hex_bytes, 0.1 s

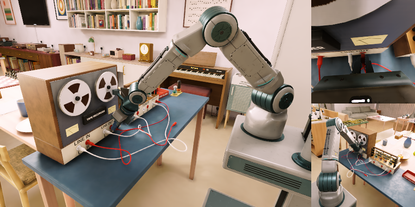R -171 414 710, -49 83 26, 47 0 88, 11. Base. Camera 1264, 1 38 92, 100 -3 0

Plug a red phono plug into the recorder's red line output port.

81F803814800800800FFA800800800
